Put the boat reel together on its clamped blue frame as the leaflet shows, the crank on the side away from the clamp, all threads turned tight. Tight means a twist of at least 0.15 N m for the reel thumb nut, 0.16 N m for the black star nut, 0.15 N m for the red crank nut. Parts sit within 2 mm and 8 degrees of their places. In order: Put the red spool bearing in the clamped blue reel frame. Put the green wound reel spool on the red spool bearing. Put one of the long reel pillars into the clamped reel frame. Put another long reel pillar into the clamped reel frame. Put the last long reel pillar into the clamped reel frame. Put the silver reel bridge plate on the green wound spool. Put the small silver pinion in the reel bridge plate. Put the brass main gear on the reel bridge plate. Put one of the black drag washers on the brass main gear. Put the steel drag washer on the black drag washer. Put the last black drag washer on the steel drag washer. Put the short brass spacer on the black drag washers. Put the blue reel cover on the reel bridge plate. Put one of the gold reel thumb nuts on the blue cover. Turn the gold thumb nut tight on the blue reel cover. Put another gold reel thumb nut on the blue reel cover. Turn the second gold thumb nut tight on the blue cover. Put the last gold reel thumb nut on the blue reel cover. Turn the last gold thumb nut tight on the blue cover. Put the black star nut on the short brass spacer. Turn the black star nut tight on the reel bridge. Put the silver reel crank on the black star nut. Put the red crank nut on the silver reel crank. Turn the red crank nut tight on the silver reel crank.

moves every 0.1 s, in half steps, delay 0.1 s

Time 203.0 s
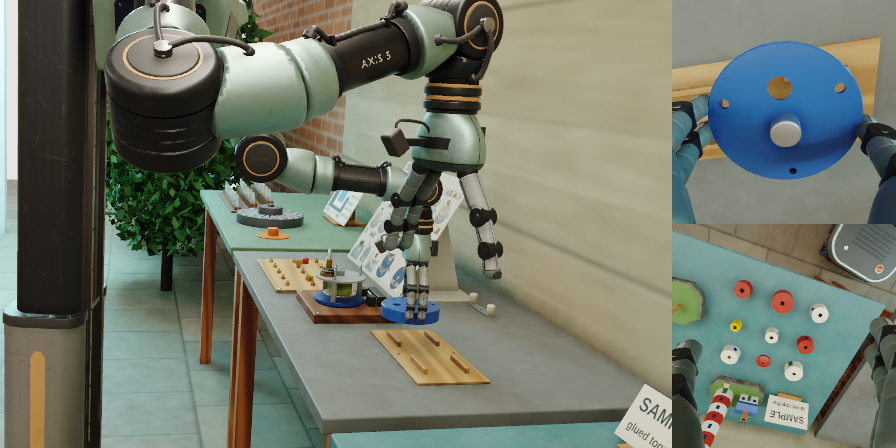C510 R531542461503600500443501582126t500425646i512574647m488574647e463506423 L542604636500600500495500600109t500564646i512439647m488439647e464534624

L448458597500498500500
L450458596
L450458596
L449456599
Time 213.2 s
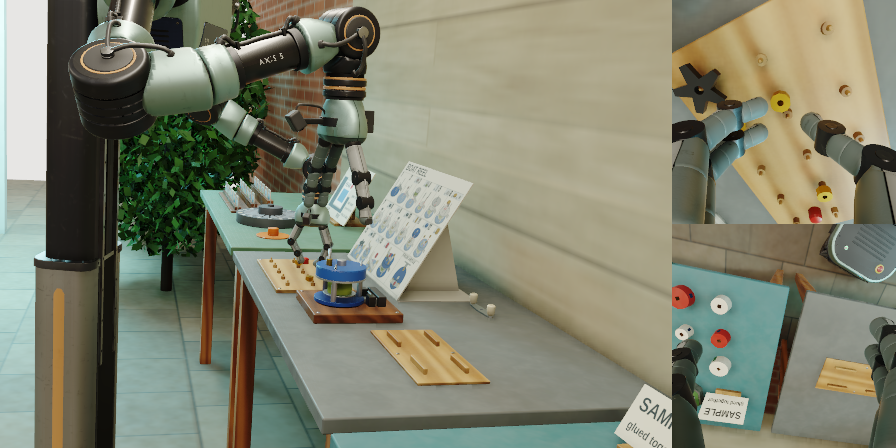C510 R504542527503600500453501588126t500425646i512574647m488574647e432506498 L489612750500600500402500522025t500522645i512480646m488480646e420515738

hold
hold
hold
L500496500
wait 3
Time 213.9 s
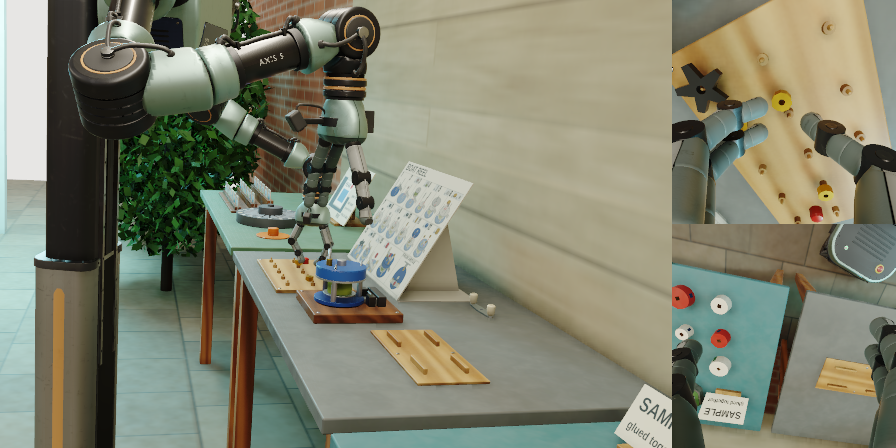C510 R504542527503600500453501588126t500425646i512574647m488574647e432506498 L489612750500600500403500522025t500522645i512480646m488480646e420515738

L498522501
L498544501
L499550498
L499542498
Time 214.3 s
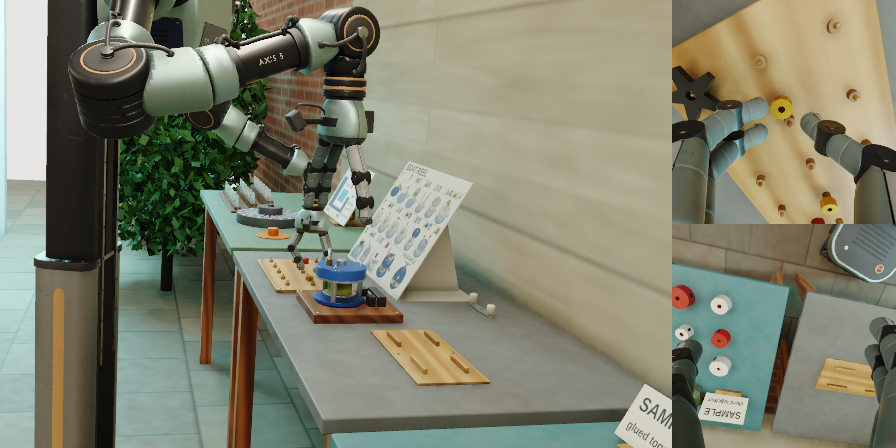C510 R504542527503600500453501588126t500425646i512574647m488574647e432506498 L489617750500600500402500522025t500522645i512480646m488480646e422518735

L497526500
hold
hold
hold
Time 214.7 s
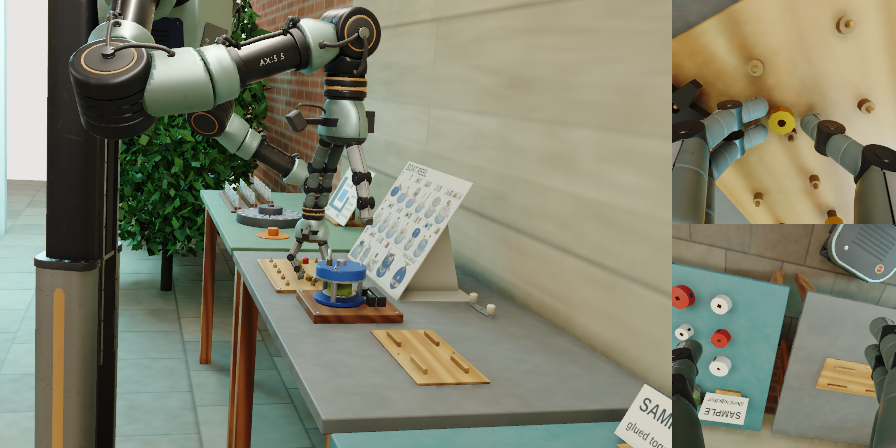C510 R504542527503600500453501588126t500425646i512574647m488574647e432506498 L489622750500600500403500522025t500522645i512480646m488480646e424522731

Lt500495500i500504500m500504500
hold
Li500505500
Lt500495500i500505500m500504500
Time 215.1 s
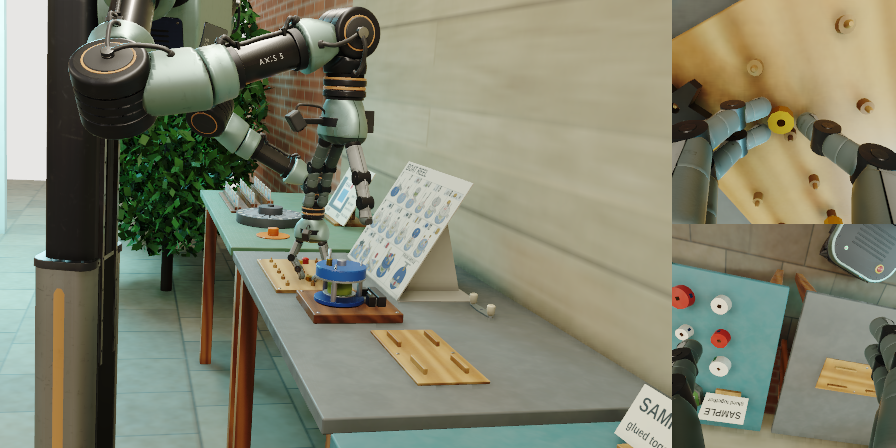C510 R504542527503600500453501588126t500425646i512574647m488574647e432506498 L489622750500600500403500522018t500518645i512483646m488483646e424522731

Lt500495500i500505500m500504500
Li500505500
Lt500499499i500501499m500499500
Lt500496498i500503498m500502499
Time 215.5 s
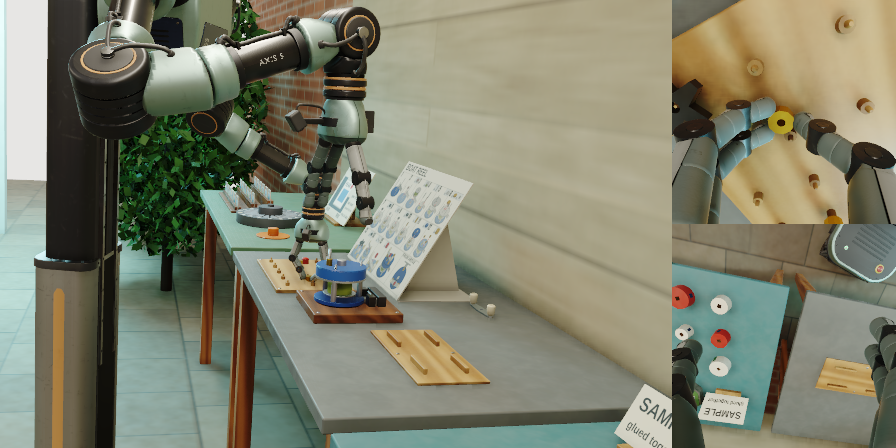C510 R504542527503600500453501588126t500425646i512574647m488574647e432506498 L489622750500600500403500522013t500515646i512486647m488485647e424522732

Lt500493497i500505498m500504498
hold
Lt500494498
hold
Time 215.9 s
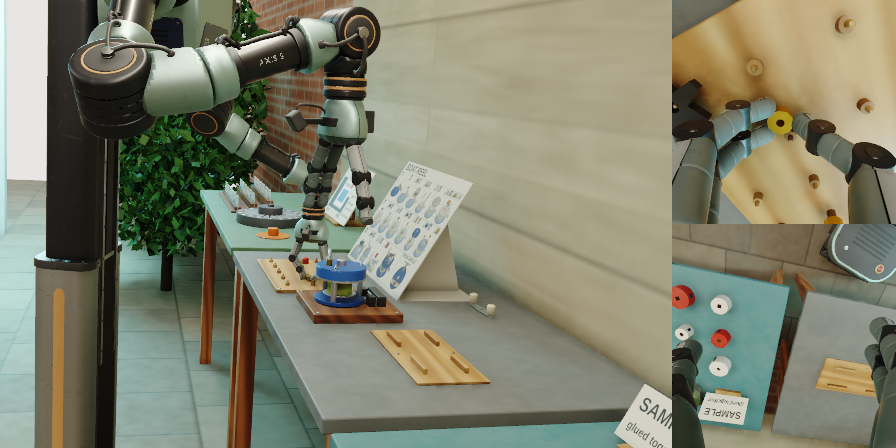C510 R504542527503600500453501588126t500425646i512574647m488574647e432506498 L489622750500600500403500522012t500514645i512485647m488485646e424522731

hold
L500482500
L500466497500496500500
L505456488500478500500
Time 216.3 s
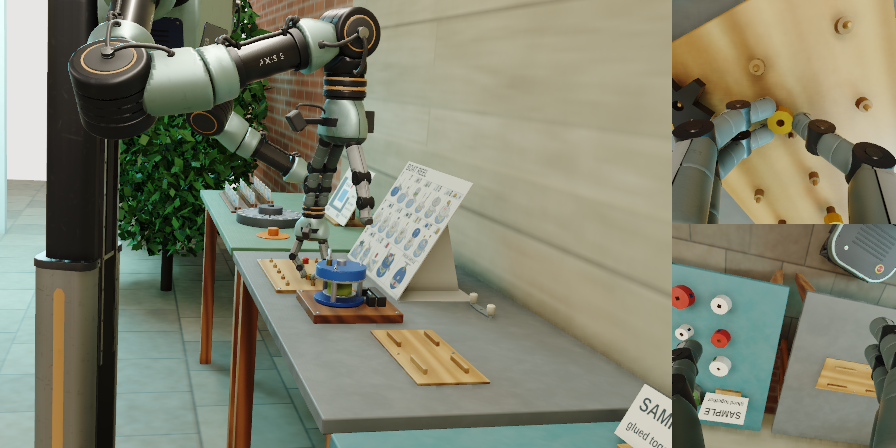C510 R504542527503600500453501588126t500425646i512574647m488574647e432506498 L490620750500600500402500522012t500514645i512485647m488485646e424521732

L511456475500460500500
L516458466500444500500
L520464458500436500500
L523468455500432500500
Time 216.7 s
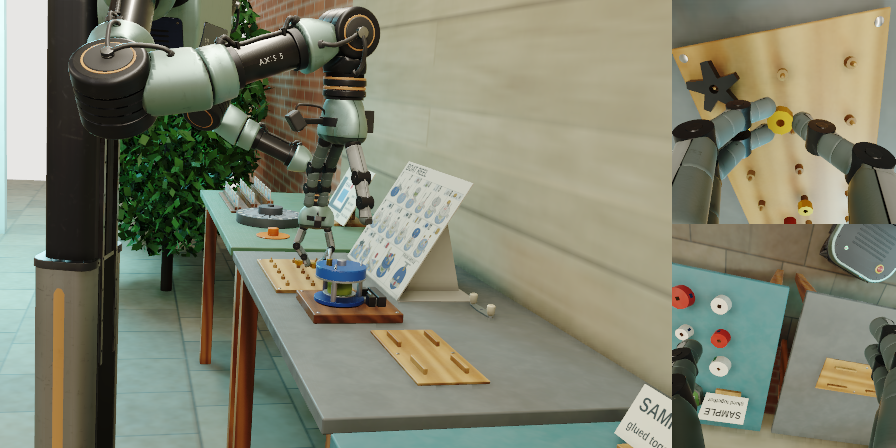C510 R504542527503600500453501588126t500425646i512574647m488574647e432506498 L492612744500600500400500491012t500514645i512485647m488485646e421518735

L521470457500432500500
L523470458499430498500
L523468458499430498500
L520470458500432500500
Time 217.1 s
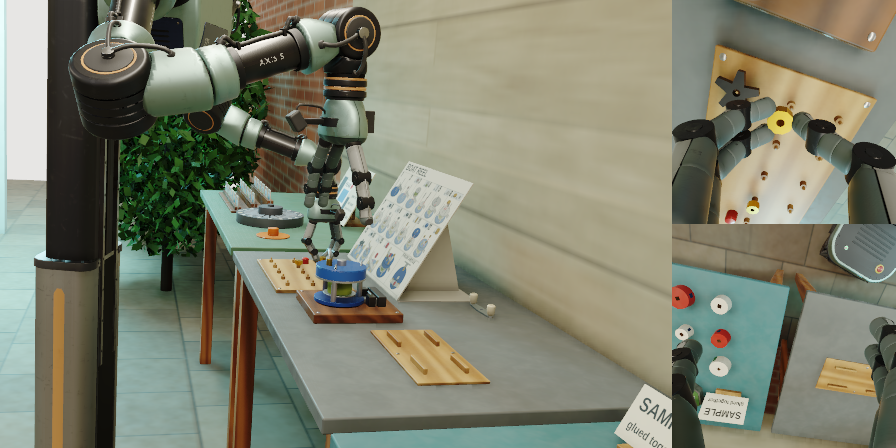C510 R504542527503600500453501588126t500425646i512574647m488574647e432506498 L497605735500600500417500445012t500514645i512486647m488485646e422520733

L520470458500432500500
L521468457500432500500
L521468457500432500500
L521470457500430500500
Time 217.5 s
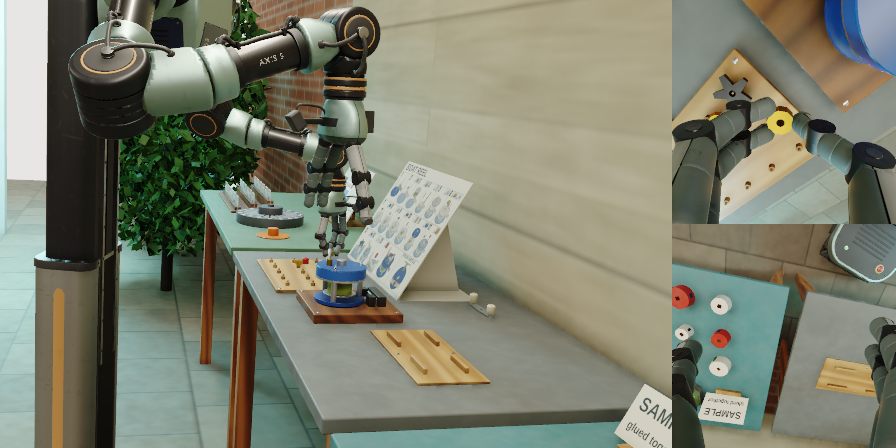C510 R504542527503600500453501588126t500425646i512574647m488574647e432506498 L502599726500600500451500413012t500514645i512486647m488485646e424523730

L521472459500430500500
L521476459500432500500
L520480458500432500500
L521482457500432500500
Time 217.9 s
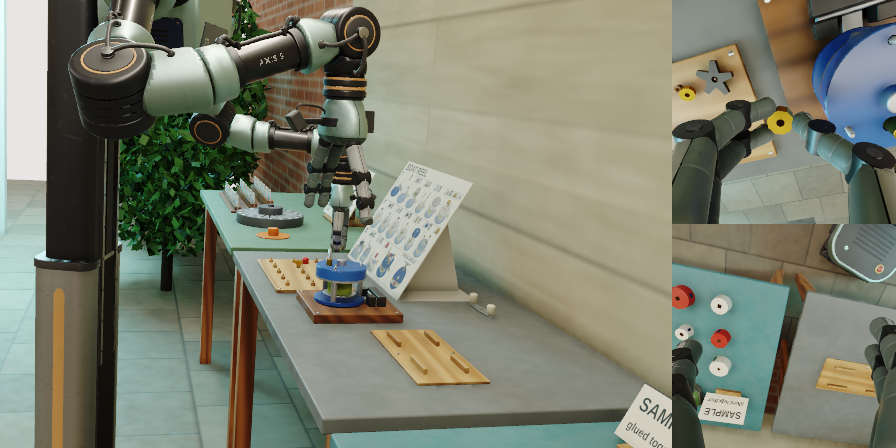C510 R504542527503600500453501588126t500425646i512574647m488574647e432506498 L507594718500600500499500400012t500514645i512486647m488485646e427527724

L520486458500434500500
L520488458500432500500
L520490458500430500500
L523494458499432498500
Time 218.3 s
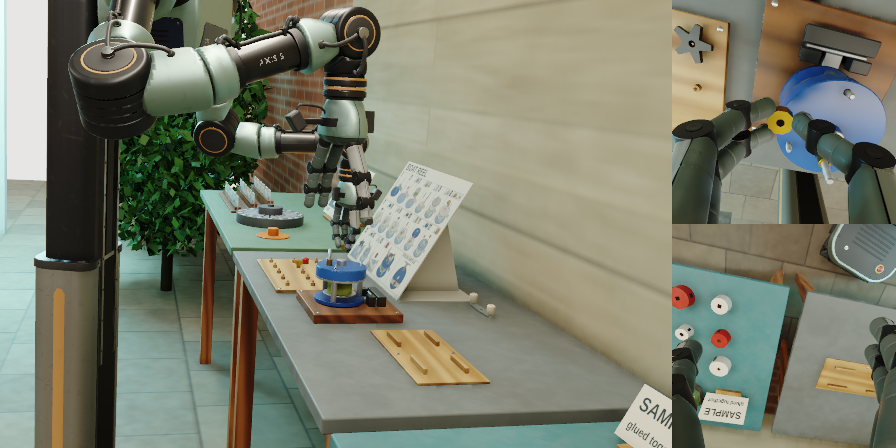C510 R504542527503600500453501588126t500425646i512574647m488574647e432506497 L511592709500600500546500411012t500514645i512486647m488485646e431532715

L520498458500432500500
L520500458500432500500
L521500459500434500500
L518500465500442500500
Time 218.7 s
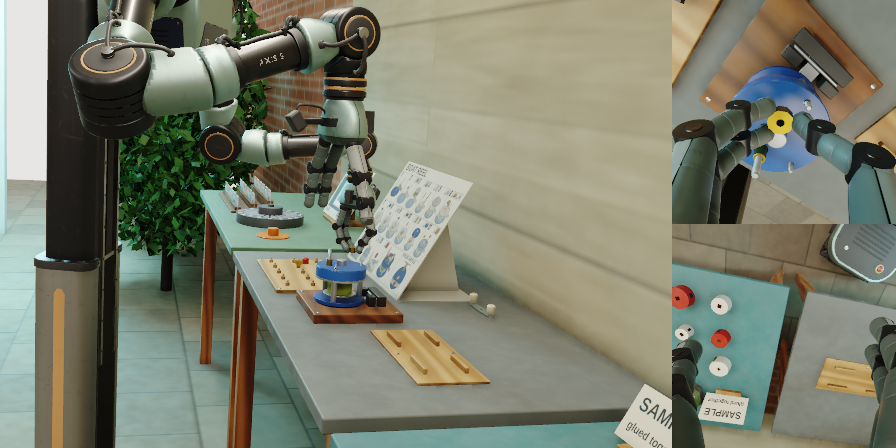C510 R504542527503600500453501588126t500425646i512574647m488574647e432506497 L516591700500600500583500444012t500514645i512486647m488485646e436536705

L512500474500456500500
L506500485500474500500
hold
hold
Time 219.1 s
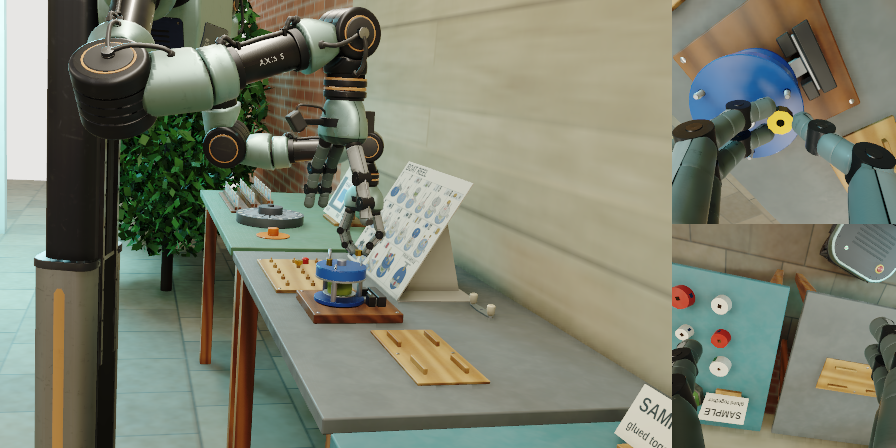C510 R504542527503600500453501588126t500425646i512574647m488574647e432506497 L519592695499600500595501468012t500514645i512486647m488485646e439537698

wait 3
L497500503
Li500506498
hold
L498498501
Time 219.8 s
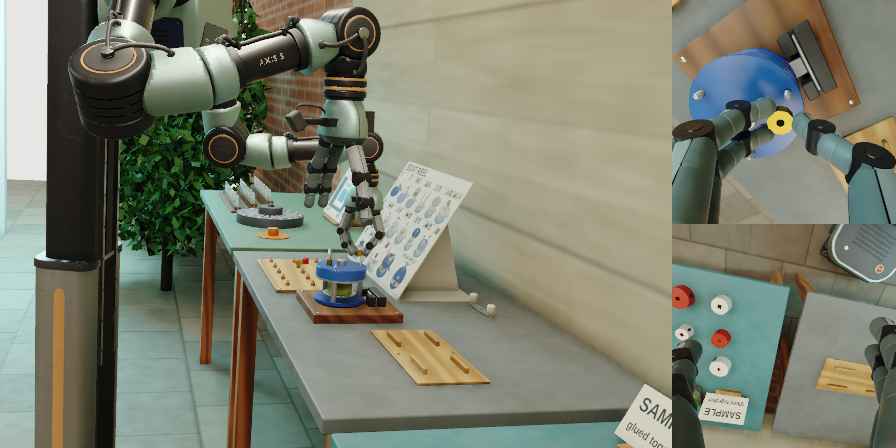C510 R504542527503600500453501588126t500425646i512574647m488574647e432506497 L519592695499600500595501468012t500514645i512486647m488485646e439537698

hold
L500500503
L506506511502500499500
L514512517504500499500
L511514514
L505514506502500499500
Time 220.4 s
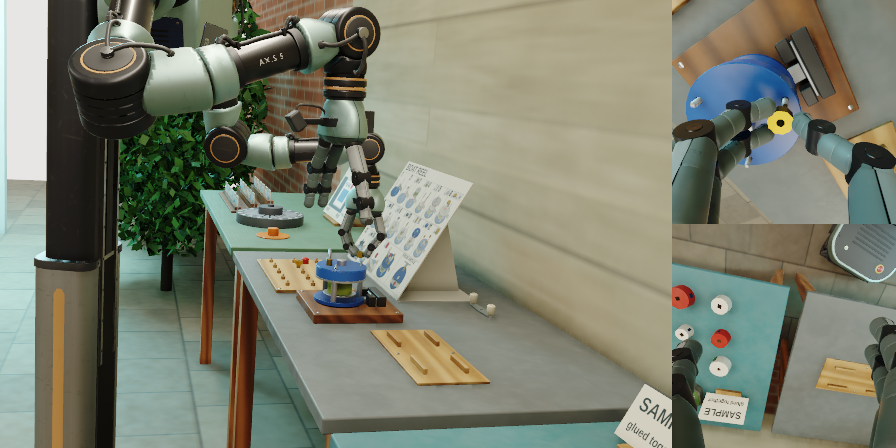C510 R504542527503600500453501588126t500425646i512574647m488574647e432506497 L520593697500600501595501468012t500514645i512486647m488485646e441537699

L497514503
L496512501
L494510499
hold
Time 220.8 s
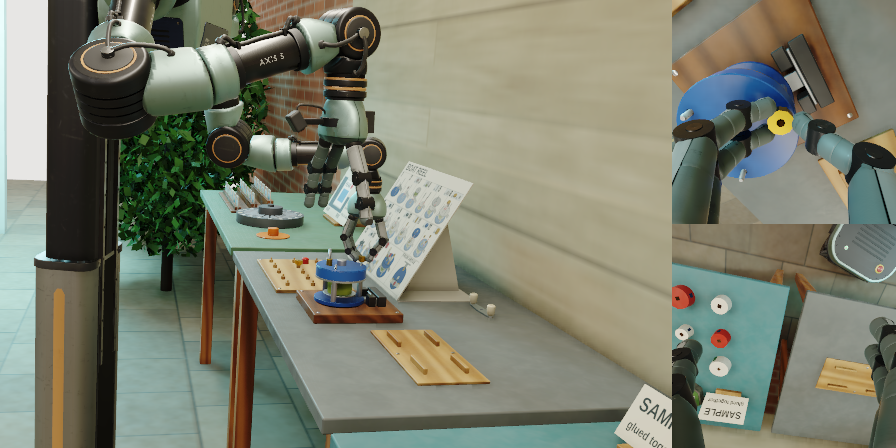C510 R504542527503600500453501588126t500425646i512574647m488574647e432506497 L521596698500600502595501468012t500514645i512486646m488486646e441537698

L498500501
hold
L498498501500508500500i500506497m500504499
L497498500500548500500t500493497i500507497m500505499
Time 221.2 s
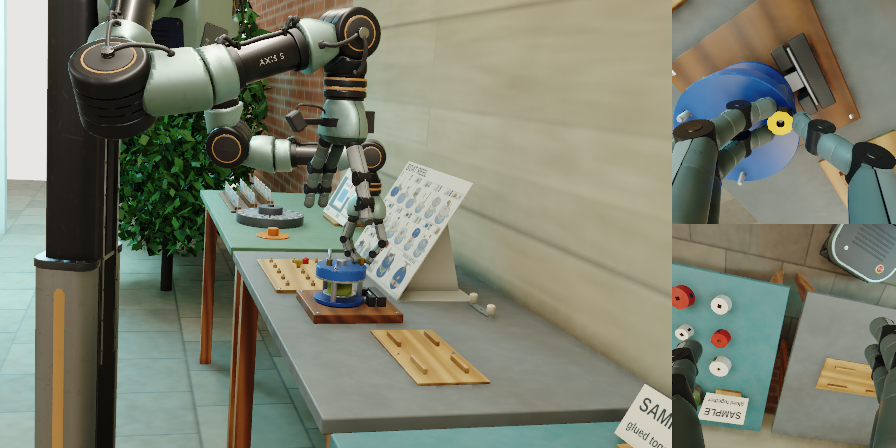C510 R504542527503600500453501588126t500425646i512574647m488574647e432506497 L521597698500600502595501468012t500514645i512486646m488485646e441537698

L497498500500594500500
L496498501500620500500
L496498501500622500500
L496498501500622500500
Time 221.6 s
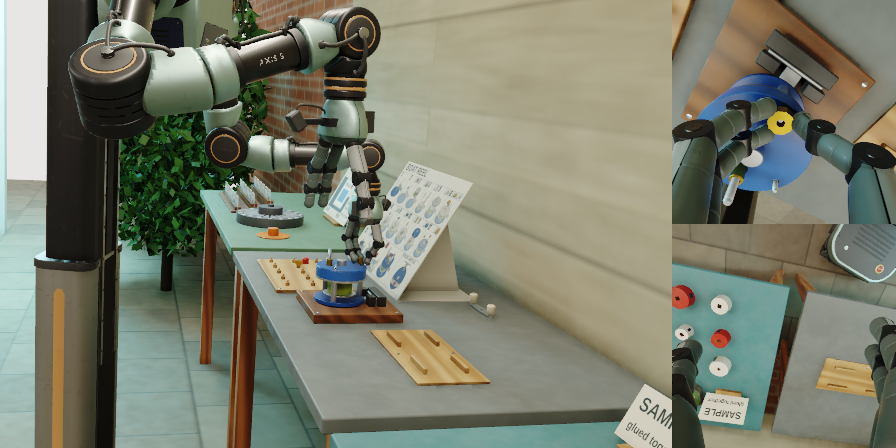C510 R504542527503600500453501588126t500425646i512574647m488574647e432506497 L521597697501600502564501423011t500514645i512486646m488486646e440537698

L494498502500624500500
L494498502499622498500
L494498502500618500500
L495498504500618500500
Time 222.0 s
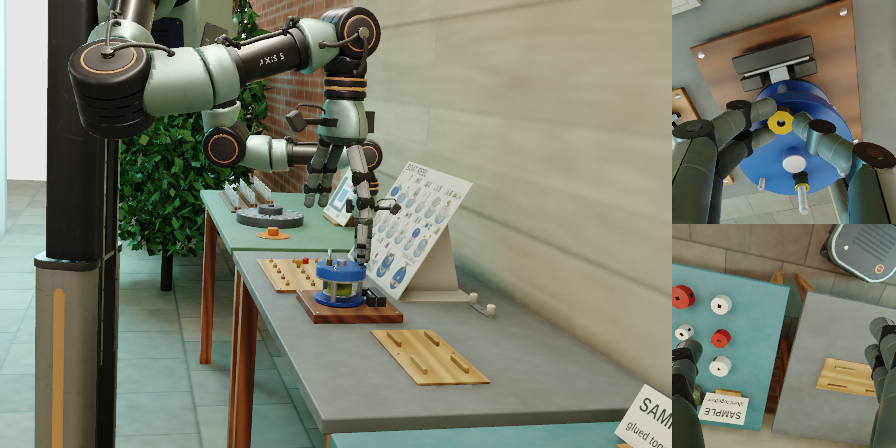C510 R504542527503600500453501588126t500425646i512574647m488574647e432506497 L520597697502600500483501401011t500515645i512486646m488486646e439537699

L495498504500618500500
L495498504500616500500
L497498505500618500500
L497498505498618501500
